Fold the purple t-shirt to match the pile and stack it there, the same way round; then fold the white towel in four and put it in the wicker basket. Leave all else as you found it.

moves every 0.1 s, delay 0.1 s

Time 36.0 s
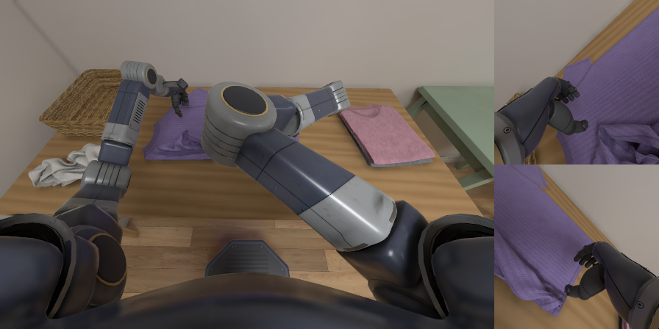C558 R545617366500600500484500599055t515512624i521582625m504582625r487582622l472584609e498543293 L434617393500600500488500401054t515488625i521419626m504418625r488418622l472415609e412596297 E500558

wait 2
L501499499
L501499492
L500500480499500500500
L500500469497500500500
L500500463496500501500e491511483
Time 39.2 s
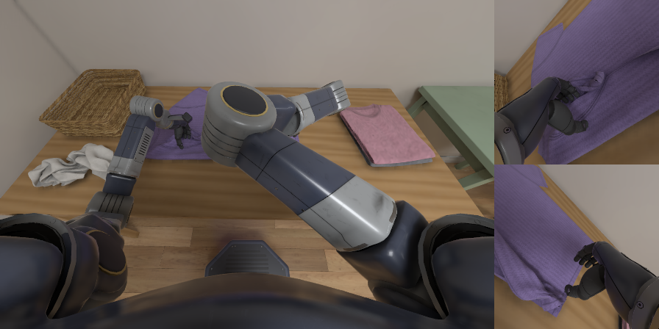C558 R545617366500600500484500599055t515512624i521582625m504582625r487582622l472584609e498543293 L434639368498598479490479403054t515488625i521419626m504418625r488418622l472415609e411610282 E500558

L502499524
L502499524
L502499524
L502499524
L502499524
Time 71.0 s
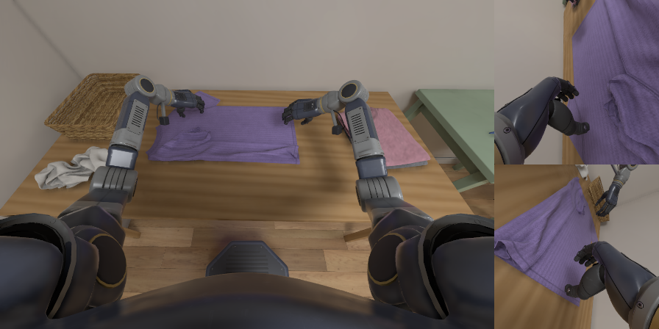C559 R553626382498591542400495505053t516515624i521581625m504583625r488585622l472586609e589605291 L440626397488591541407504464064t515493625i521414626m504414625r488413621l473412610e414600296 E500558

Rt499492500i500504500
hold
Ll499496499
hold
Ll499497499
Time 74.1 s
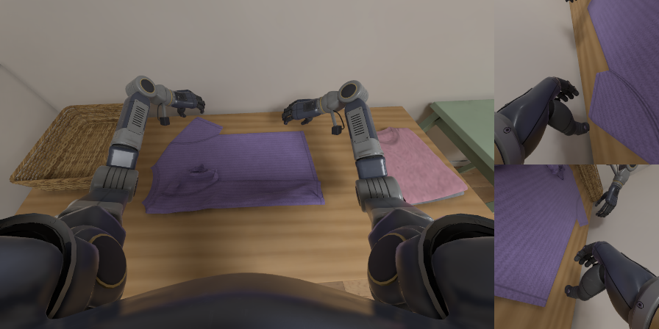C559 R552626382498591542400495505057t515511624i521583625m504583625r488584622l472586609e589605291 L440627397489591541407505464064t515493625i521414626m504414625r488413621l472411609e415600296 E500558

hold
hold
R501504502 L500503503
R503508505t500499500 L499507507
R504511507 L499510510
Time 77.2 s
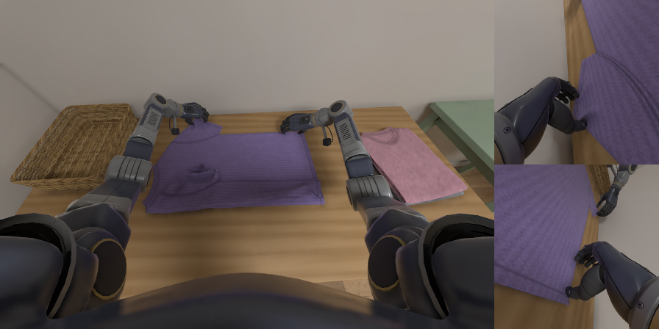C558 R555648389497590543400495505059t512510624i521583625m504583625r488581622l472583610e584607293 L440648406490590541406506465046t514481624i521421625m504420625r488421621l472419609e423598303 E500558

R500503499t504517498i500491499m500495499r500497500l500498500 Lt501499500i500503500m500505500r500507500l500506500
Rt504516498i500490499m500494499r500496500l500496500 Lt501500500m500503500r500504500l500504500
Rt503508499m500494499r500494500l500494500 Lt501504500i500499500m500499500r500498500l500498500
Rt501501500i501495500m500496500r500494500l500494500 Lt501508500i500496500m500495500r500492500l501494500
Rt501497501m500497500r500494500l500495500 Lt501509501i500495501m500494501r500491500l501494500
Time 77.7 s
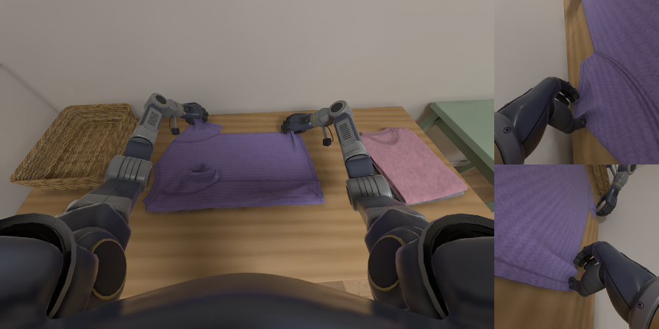C558 R555649389497590543400494505031t515529622i520574624m505575624r488574622l472576610e584607293 L440648406490590541406506465042t514480624i521423625m504424625r488425621l472423609e423598303 E500558

Rt501496502l500496500 Lt501508501i501495501l501495500
Rt500496502i500498501 Lt501507500m500498500r500498500l500496500
Rm499499501r499498500l500498500 L499502498t502505500i501498500
Ri500498500l500498500 Lt502504500
Rt501496501i500499500l500499500 Lt502496500i500501499m500501500r500505500l500505500
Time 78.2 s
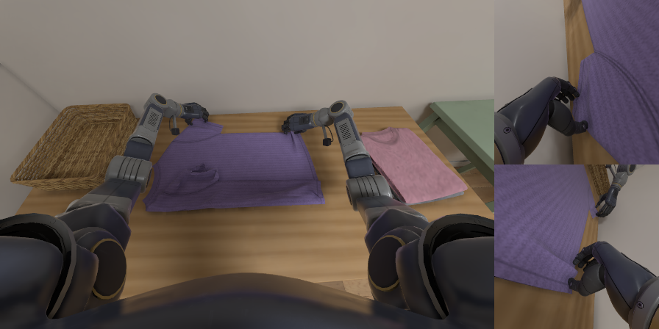C558 R555648389496590543400494505031t514527624i521573626m504573625r487568622l472570610e584607293 L440648406490590542406506465056t514489624i521418626m504418625r488418621l473416609e423598303 E500558

Rt501494500i500501500m500502500r500504500l500504500 L500502499t502487499i500505499m500503499
Rt501491500i500504500m500504500r500509500l501509500 Lt502479497i500510499m500505499
R502503499t501491501m500505500r500509500l501509500 Lt503476496i500511499m500506499r500502500l500502500
Rt502492501i501504500 L500502499t502488498m500506500r500504500l500504500
Rt503492501i501503500 Lt500498500i500505500m500505500r500507500l500506500
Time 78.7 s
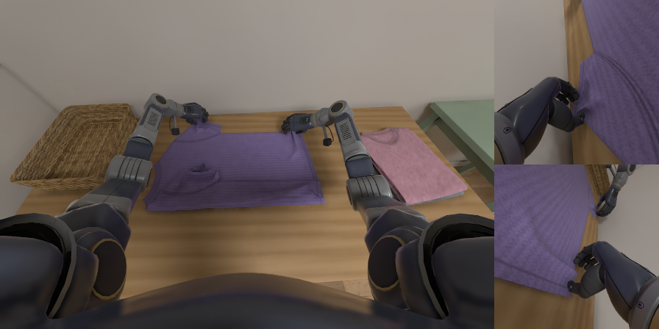C558 R555648389497590543400494505041t513520624i520576625m504577625r487577622l473579610e584607293 L440648406490590542406506465027t516467621i521427624m504424624r488423622l473422609e423598303 E500558

Lt499504502r500507500l500506500
Rt504493500 Lt499505502m500502500r500505500l500505500
Rt503503500i500499500m500499500r500495500l500495500 Lt500505502i500501501m500501501r500502500l500502500
Rt503509500i500496500m500498500 Lt500507502i500498501m500498501r500497500l500497500
Rt503516498i500493499m501496499 Lt500511501i500496500m500496500r500493500l500493500
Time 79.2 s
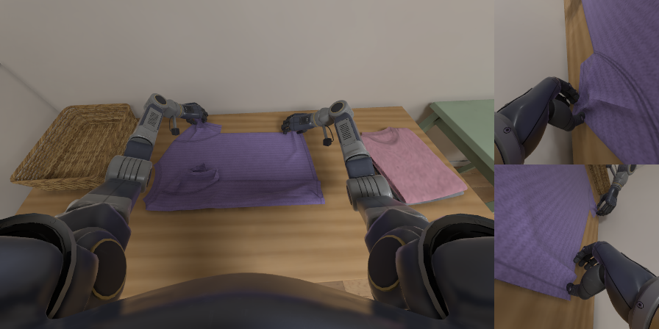C558 R556648389497590543400494505046t513517624i521578625m504577625r487575622l473577610e584607293 L440648406490590542406506465028t515471623i520429625m504428625r488431622l473429609e423598303 E500558

R500504499t503520496i500490499m501495499 Lt500511501i501495500m500495500r500492500l500493500
Rt502512497r500497500l500498500 Lt500510500i501495500r500495500
Rt501502500i500495500m500497500r500496500l500496500 Lt501508500l500498500
R501503499t500496502i500497500r500496500l500496500 Lt502507500i500497500
R501503499500500499500t500495502l500497500 Lt502505501i500497501
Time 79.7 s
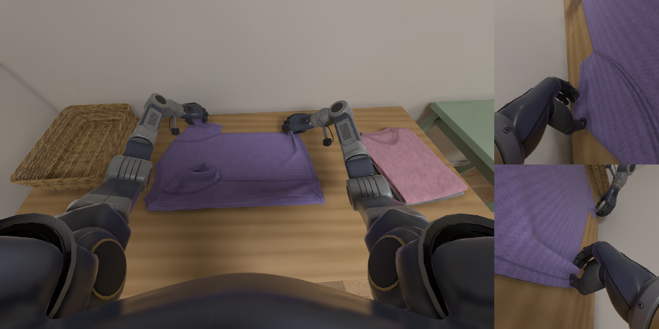C558 R555648389496590543400493505023t516534622i521572625m504571624r487570622l473572610e584607293 L440648407490590542406506465044t514483624i521424625m504423625r488423622l472421609e423598303 E500558

Rt500495501i500498500 Lt502497500i500501500r500505500l500505500
R502504499t500493501i501499500m500501500r500502500l500502500 Lt502486499i500507500m500503500
Rt500491502i501501501m500502501r500505500l500505500 Lt503476495i500512498m500505499
Rt500491502 Lt503475494i500514498m500507499r500502500l500502500
Rt501495501i500498500m500499500r500501500l500501500 Lt502482495i500512498m500507499r500504500l500504500
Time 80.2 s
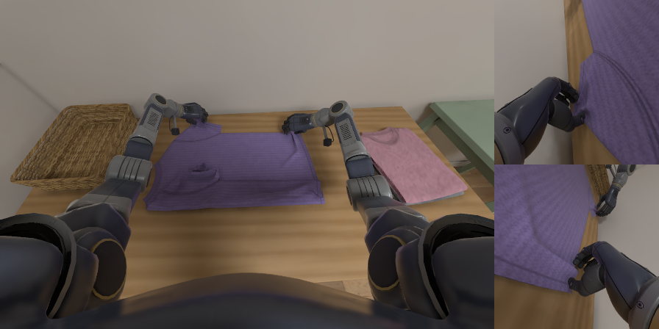C558 R556648389496590543400494505031t514526624i521573625m504572625r487572622l473573610e584607293 L440648407490590542406506465023t516467621i520430624m504427624r488428622l472426609e423598303 E500558

R501504499t501496501i500497500 Lt500495499i500506499r500506500l500506500
Rt501502500m500499500r500494500l500494500 Lt500502502i500503500m500504500r500506500l500506500
Rt502511498i500493499m500498500 Lt499506503i500501500r500506500l500505500
Rt503519495i500489497m500496499 Lt499507503i500500501m500501501l500504500
Rt503518495i500488497m500495499r500498499l500498499 Lt499507503r500503500l500503500
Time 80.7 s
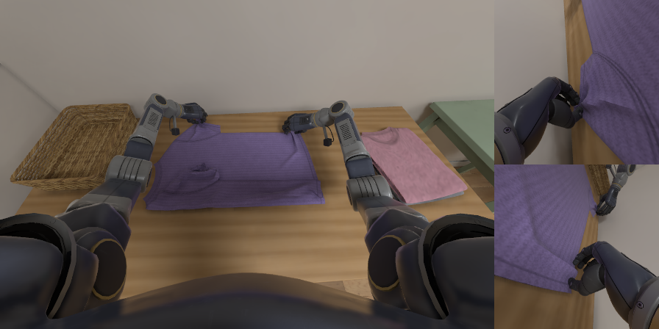C558 R556648389496590543400494505025t515531623i520571626m504570625r487567622l472569610e584607293 L440648406490590542406506465010t516460621i520437624m504434624r488436622l472434609e423598303 E500558

R502503499t502517494i500487497m500494498r500498500l500498500 L499502499i501499501r500501500
R502503499t501509497r500498500l500498500 Lt500506501i501498501r500498500l500498500
Rt501511496i500489497m500495499r500497500l500497500 Lt500503501i500497501r500501500l500501500
Rt501509497r500497500 Lt500498500i500500501m500501500
R502504500t500507498i500490498m500497500r500497500l500497500 Lt501492499i500502500m500502500
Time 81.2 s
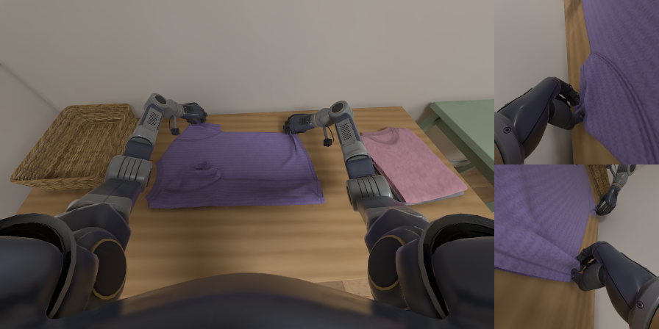C558 R556649389496590543400494505001t517547619i520563624m504563623r487564622l472565609e584607293 L440648407490590542406506465017t515467623i521437624m504434625r488437622l472436609e423598303 E500558

Rt500503499i500491498r500497500l500497500 Lt501493498
Rt500506498i500489498m500497500 Lt501489496i500506498m500504499r500502500l501501500
Rt500505498r500498500l500498500 L500502499t501489496i500507498m500504499l501502500
R502504500t501513494i500485496m500495499 Lt502484493i500511496m500505498
Rt501514493i500485495m500495498r500498500l500498500 L499502499t502481491i500513496m500506498l500501500
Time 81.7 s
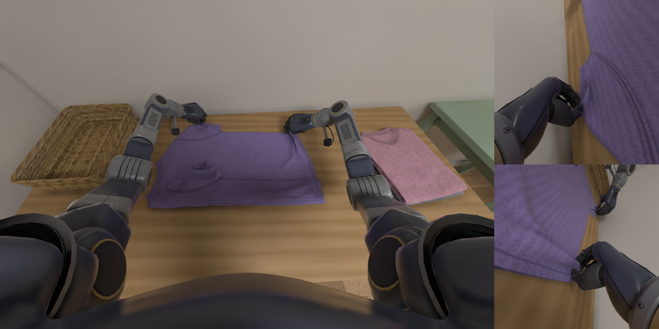C558 R556648389496590543400493505001t517546620i520563625m504561624r487560622l472562609e584607293 L440648407490590542406506465001t516455620i521440624m504439624r488440622l473438609e423598303 E500558

R503504499t502519490i500482494m500494498 Lt503480490i500514495m500506498r500501500
R503503499t502521489i500481493m500493497r500498500 Lt503479489i499515495m500506498l500501500
Ri500480493l500499500 Lt503479489i499517494m500506498r500502500l500502500
Rt502521488l500498500 Lt503479488r500502500l500502500
Rt502521488i499479492m501493497r500499500 Lt503478488i499518493m500506498r500503500l500502500
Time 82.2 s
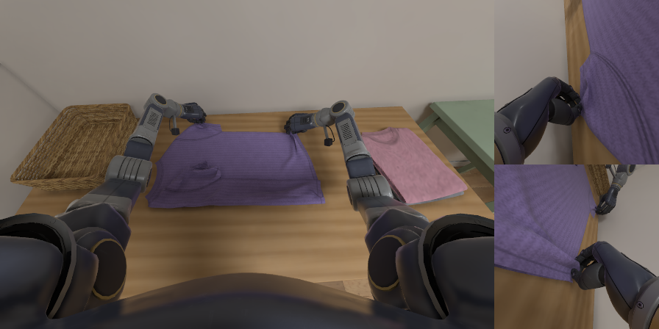C558 R556648389496590543400494505000t517547620i521563625m504560624r487557622l472559609e584607293 L440648407490590542406506465000t516453620i521440625m504442623r488442622l473440609e423598303 E500558

Rm501492497 L500502499m500506498l500502500
Li499519493
Rr500499500 L499501499t504477488m501506498r500501500
Rt502522488i501478492 Lt504477487l500501500
Li500520492m501507497r500501500
Lt504476487r500501500l500502500
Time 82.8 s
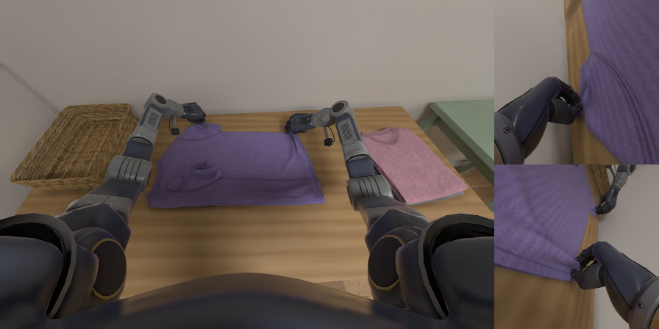C558 R556648389496590543400494505000t517547620i521563625m504559624r487556622l472558609e584607293 L440648406490590541406506465000t516452621i520440625m504443624r488445622l472443609e423598303 E500558

Rm500492497l500499500 Lr500501500
Rr500499500 Lt503476486r500501500
Lt503476486i498521492m500505498r500501500
Rt502523487m500491496
R501502498 L500497498500500501500r500501500
R501498498500499499500 L500488498501500501500t504475486i500522491m500504498l500501500
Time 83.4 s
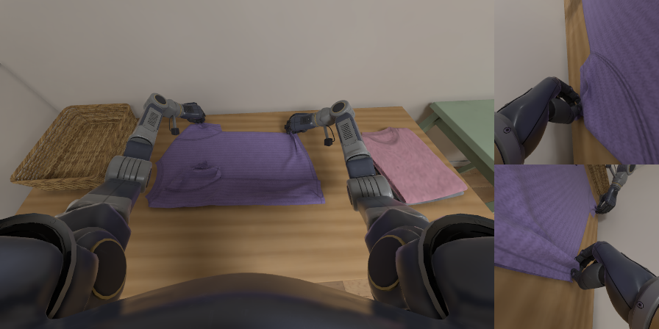C558 R556648389496590543400494505000t518547620i522563626m504559625r487555622l472557609e584607293 L440648406490590542406506465000t516452621i520440626m504447623r488447622l472445609e423598303 E500558

R501493497501499499500 L500480496502501501500
R501489496502500499500i498477491 L500476494
R501488495502500499500t500517492i498481494m501494498l500499500 L500476492501501501500
R500488495t499509497i498485496m501496499 L500477491r500501500
R500489494501500500500t498506498i499487496m501497499r500499500 L500479489502501501500
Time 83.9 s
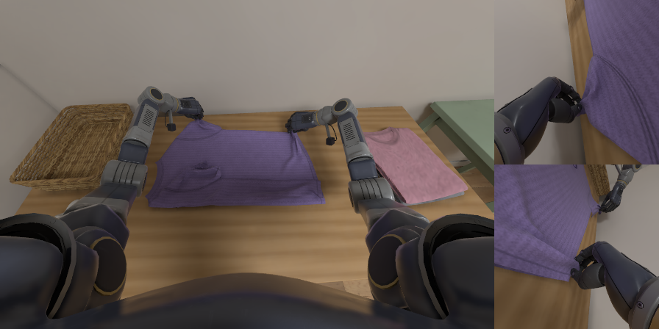C559 R557644387497589545400495504000t518547621i522563626m504558625r487555622l472557609e585607291 L440638404489589544406505467000t517451621i522439626m504450621r488447622l472446609e420599300 E500558

R500490494502500500500t499508497i499487496m500496498l501499500 L500479488
R501490493502500499500r500499500 L500480486
R501490492 L501480484501501501500
R500490491501499500500 L501482482502501501500
R500491490502499500500 L500483481
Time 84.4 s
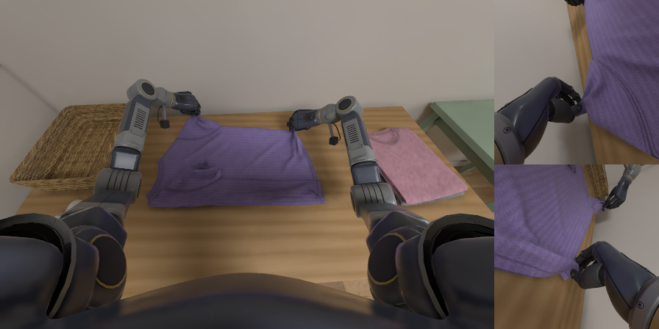C559 R557639384498588547400496504000t518546622i521562626m504558625r487554622l473555609e587609288 L440627397488588546405504468000t517451621i522439626m504450621r488448622l472446609e416602295 E500558

R500492490 L501484480501501500500
R501492490501500499500 L502485479501501501500e492504490
R501493490502500499500 L501486478501501501500
R500494489 L501487477501501501500
R500494488501499500500 L501489476501501501500
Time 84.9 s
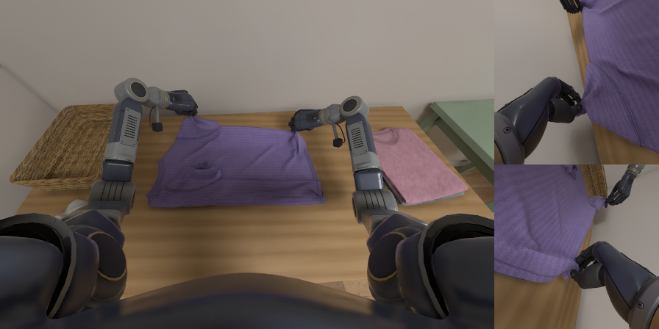C559 R557634380499587550400496503000t518546622i521562626m504558625r487554622l473555609e588612284 L440619387488586549405504469000t517451621i522439626m504451621r488448622l472446609e412606288 E500558

R501494488502499500500 L501490475501501500500m500501500
R501496487 L501492475501501500500
R501496487501500499500 L501493474501501501500
R500497487501500499500 L502494474501501501500i498523491
R501498488502500500500 L502496473501501501500
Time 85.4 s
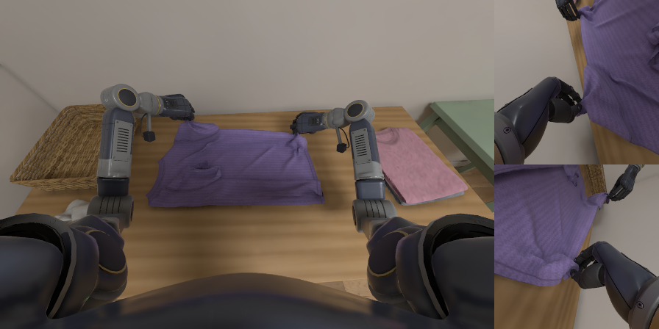C558 R557632373499585552400497502000t518546622i521562626m504558625r487554622l473555609e588615279 L441614374488585551404503471000t517451621i522439626m504451621r488448622l472446609e411612280 E500558

R501499487502500500500 L501497473501501501500l500501500
R501499487 L501498473501501501500
R501500487501499499500 L502500473501501501500m501502500
R501501488 L501502474501501500500
R501502488502500500500 L501503475501501500500
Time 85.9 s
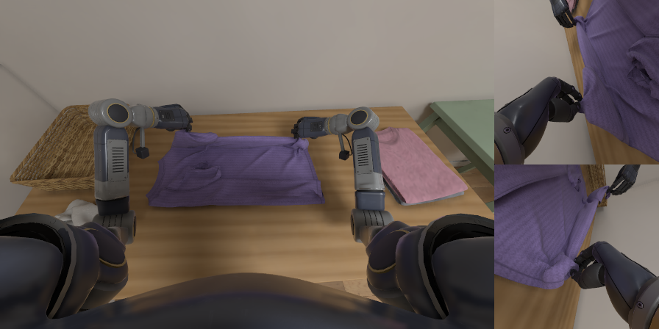C558 R558631367499584555400498502000t518546622i521562626m504558625r487554622l473555609e586619273 L442613359487583554404502473000t516447619i526440626m504450622r488448622l472447609e413618271 E500558

R501502487502500500500e499505488 L501505474501501501500r500501500
R501502490 L501504480
R500501495 L501502490
hold
hold
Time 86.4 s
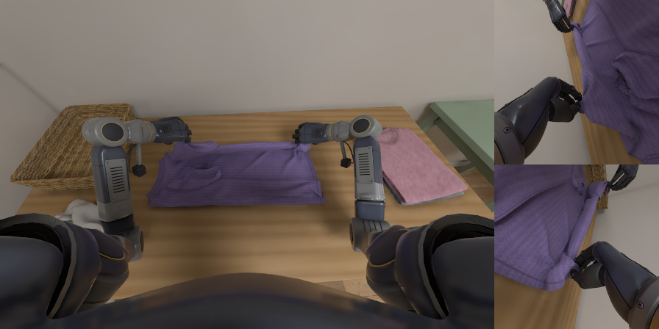C558 R558632362499583556400498502000t518546622i521562626m504558625r487554622l473555609e585621268 L442614349487582555403502474000t516447619i526440626m505450622r488449622l472447609e418623262 E500558

hold
hold
hold
L500499499
hold
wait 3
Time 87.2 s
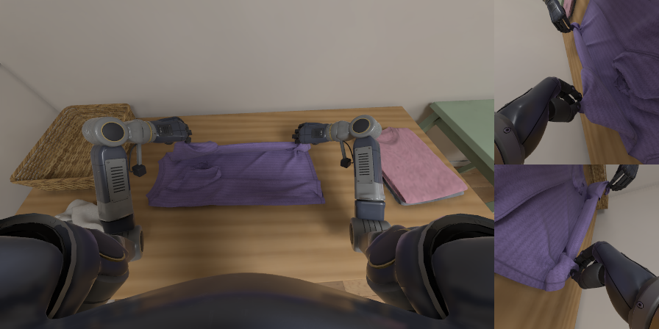C558 R558633362499583556400498501000t518546622i521562626m504558625r487554622l473555609e585621268 L442615349487583555403502474000t516447619i526440626m505450622r488449622l472447609e418623262 E500558

R500499498503500499500 L500500496503501501500
R500499496506500499500 L500501493505501502500
R501499495507500500500 L500502491506501502500
R501500494508500500500 L500502490507501502500
R500500494509500499500 L500501490508501502500
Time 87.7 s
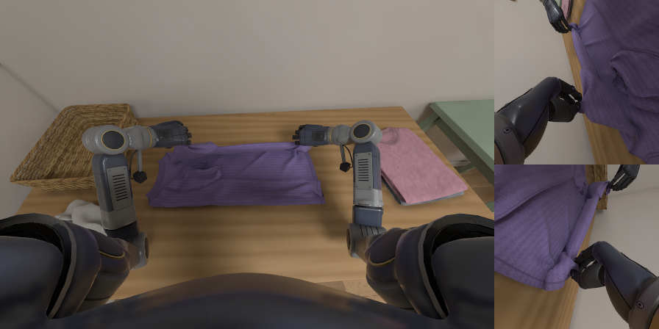C558 R558632361500578563400498501000t518546622i521562626m504558625r487554622l473555609e583624265 L442615347486578561403502476000t516447619i526440626m505450622r488449622l472447609e421626258 E500558

R500499494510500499500 L500502490509501502500t503480488
R500499494510499499500 L500503489509501503500
R501499494510500499500 L501503488509501503500
R501500493510500500500 L501502488509501503500
R501500494510500500500 L500502489508501503500
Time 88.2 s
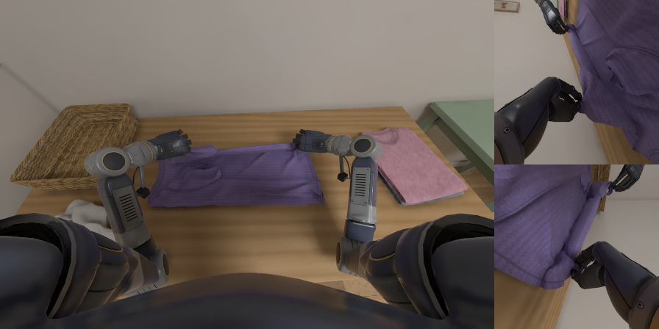C558 R558632359500565576400500501000t518546622i521562626m504558625r487554622l473555609e575628256 L443616342484566574403501478000t516446619i526440626m505450622r488449622l472447609e436631248 E500558

R500500495509500499500 L500502490508501502500
R500500495508500499500 L500502491507501502500
R501499495508500500500 L500502492506501502500
R500499496506500500500 L499501493505500502500
R500500497503500499500 L500501495503500501500
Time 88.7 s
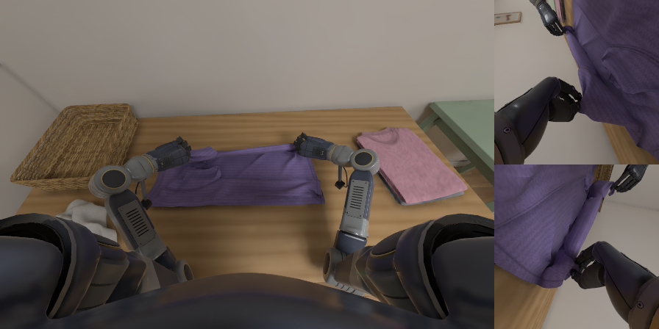C558 R558631357500551586400500501000t517546622i521562626m504558625r487554622l473555609e566631249 L443617338483554582402500479000t516446619i526440626m505450622r488449622l472447609e453632241 E500558

hold
hold
R499499500
hold
L499499499
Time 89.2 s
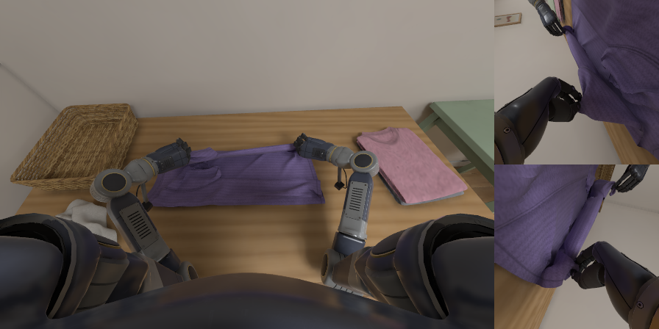C558 R558631357501550586400501501000t517546622i521562626m504558625r487554622l473555609e565631248 L443617337482553583402500479000t516446619i526440626m505450622r488449622l472447609e457631239 E500558

hold
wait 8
L500500499
R500501498 L500503497
R500503496499499501500 L500505494499500500500
R500504495498500501500 L500507493498500499500
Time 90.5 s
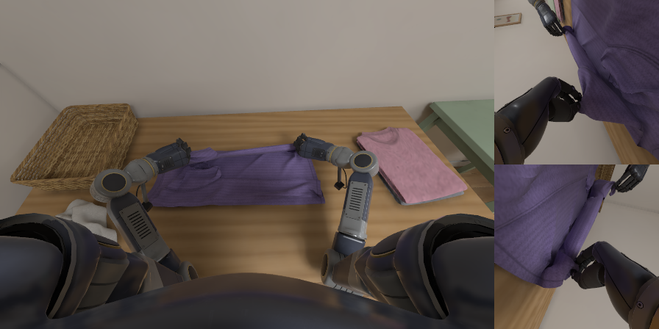C558 R558632357501550586400501501000t517546622i521562626m504558625r487554622l473555609e564631248 L443618337482553583402500479000t516446619i526440626m505450622r488449622l472447609e458631239 E500558

R500504495497500500500 L500509492498500499500
R500505495497500500500 L500510492498500499500
R500505496497500500500 L500511492498500500500e515497499
R500506496496500500500 L500512492497500500500e515497500
R500506496496499500500 L500512492497500499500
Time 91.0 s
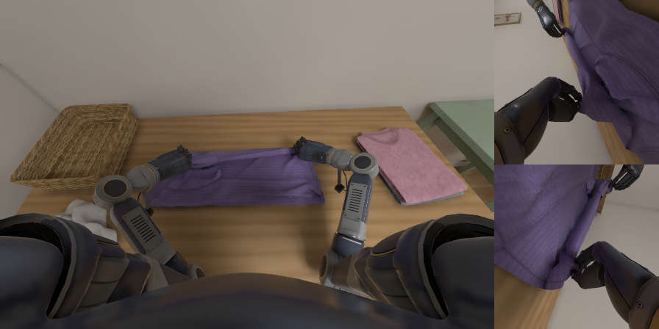C558 R558634354500555584400500500000t517546622i521562626m504558625r487554622l473555609e563632247 L443623333483556581402500479000t516446619i526440626m505450622r488449622l472447609e465630238 E500558

R500507497496500500500 L500513493497500499500
R500507497495500500500 L500514494496500499500
R500507498494500500500 L500513495495500499500
R500507498494500500500 L500513495495500499500
R500507498494500500500 L500513495495500499500
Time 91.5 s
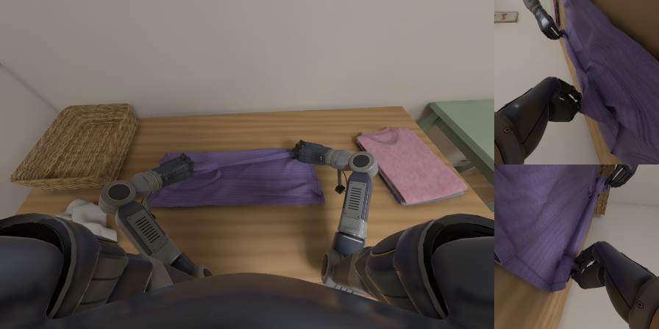C558 R558639353500562578400500500000t517546622i521562626m504558625r487554622l473555609e565631248 L443631330484562577402500479000t516446619i526440626m505450622r488449622l472447609e470629237 E500558

R500506498495500500500 L499513496495500499500
R500505499495500500500 L499511497495500499500l500501500
R500505499495500500500 L500510497496500499500
R500505499496500500500 L500510498497500499500
R500504499497500500500 L500508498497500500500
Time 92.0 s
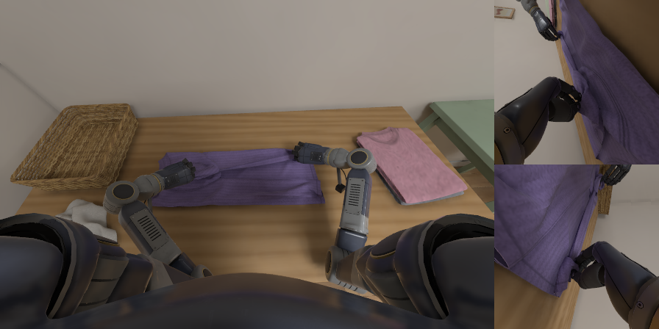C558 R558643352500570572400499500000t518546622i521562626m504558625r487554622l473555609e568631250 L443638328485569571402500479000t516446619i526440626m505450622r488449622l472447609e470629237 E500558

R500502500 L499504498498500500500
hold
hold
hold
R500500501
R501500504
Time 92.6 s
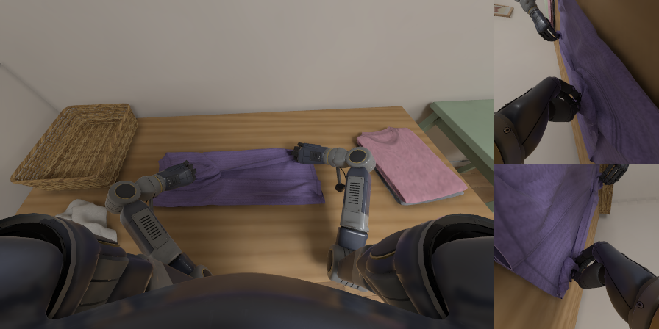C558 R558644353499572570400499500000t518546622i521562626m504558625r487554622l473555609e569630251 L443640327486571569402500479000t516446619i526440626m505450622r488449622l472448609e470629237 E500558

R501500507
R502500508
R502500508
R502499509500500499500
R502499509
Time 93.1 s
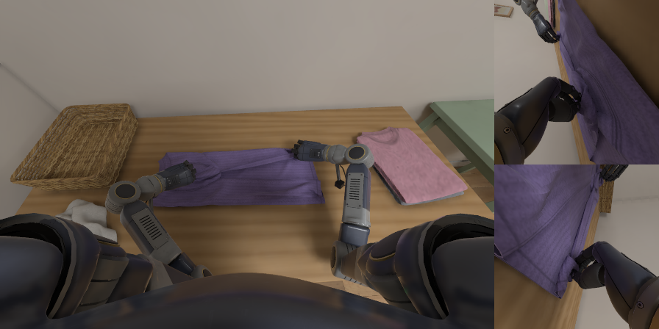C558 R559645356499572569400499500000t517546622i521562626m504558625r487554622l473555609e572629254 L443640327485571569402500479000t516446619i526440626m505450622r488449622l472448609e470629237 E500558

R502500508
R502500506t500510495i499486495
R502500505t499509497i499487496
R501500503t500512495i499485495m501495498 L500500499
Rt500515493i500483494m501494498
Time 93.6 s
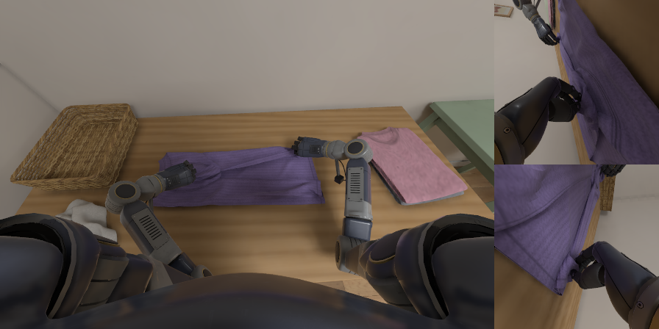C558 R560645361500572569400500500000t517546622i521562626m504558625r487554622l473555609e575628257 L443640327486571569402500479000t516446619i526440626m505450622r488449622l472448609e470629237 E500558

Rt501518491i500481493m501493497
Rt501522489i499479492m500492497r500499500
Rt501525486i498477491m500491496
hold
Rt500516492i498481493m501493497r500502500l500501500 Lt502490494i494518493m499500500r500498500l500498500
R501500499t498498500i498492497m501500499r500507500l499506500 Lt500508502i495508497m499494502r500493500l500494500
R502500499t497486503i498499499m500504500r500508500l499508500 Lt499519505i496501499m500490503r500492500l500491500
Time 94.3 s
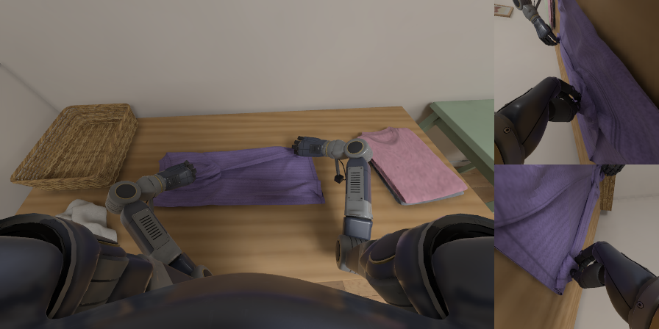C558 R560645361500572569400500500000t518546622i522562627m504558625r487554622l473556609e575628257 L443640327485571569402500479000t515447619i525440626m504450622r488448621l472446609e470629237 E500558

Rt497485503r500507500l500507500 Lt500521505i497500499m500490503r500493500l501494500
R501499499t497483501i499505499m500507500r500507500l500507500 Lt500524504i497498499m500490502r500493500l500493500
R500499499t499493500i500503500m500503500r500504500l500504500 Lt500510502i499497500l500495500
R500499499t500493500i500507500m500507500r500507500l500507500 Lt500505500i500494500m500494500r500494500l500493500
R501499499t500497500m500505500 Lt500501500m500495500r500495500l500495500
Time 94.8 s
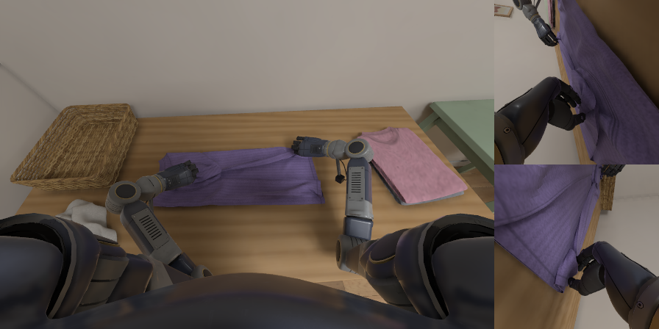C558 R561645361500572569400500500022t515528624i521564625m504565625r487565622l472567609e575628257 L443640327485571569402500479020t515472625i520438625m504437625r488437621l472435609e470629237 E500558

Rt500494500i500507500m500507500r500507500l500507500 Lt500503499i501494500m500494500r500495500l500494500
R501499499t500497500i500504500m500503500r500504500l500504500 Lt500503500r500496500
Rt500493500i500507500m500507500r500507500l500507500 Lt500505500i500495500m500495500r500495500l500495500
R501500499t500496500i500504500m500504500r500504500l500504500 Lt500505500i500496500m500496500r500496500l500496500
Rt500492500i500507500m500508500r500507500l501507500 Lt500506500i500495500m500495500r500495500l500495500
